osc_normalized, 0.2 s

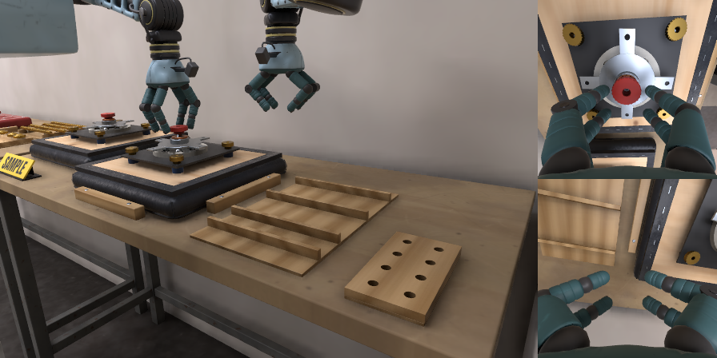R 464 -216 149, 0 0 -100, -18 98 0, 38, tips 19 -27 112, 19 27 111, -19 27 111, -19 -27 111. L 356 -4 127, 0 -1 -100, -100 5 0, 45, tips 19 31 131, 19 -31 131, -19 -31 131, -19 31 131. Base. Camera -182 -669 255, 76 58 -30, 60 -80 -3

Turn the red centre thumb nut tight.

[0.000, 0.000, 0.000, 0.000, 0.000, 0.000, 0.32, 0.000, 0.000, 0.000, 0.000, 0.000, 0.000, 0.000, 0.000, 0.000, 0.000, 0.000, 0.000, -0.047, -0.017, 0.002, 0.008, 0.001, 0.691, 0.20, 0.000, 0.000, 0.000, 0.000, 0.000, 0.000, 0.000, 0.000, 0.000, 0.000, 0.000, 0.000, 0.000, 0.000, 0.000]
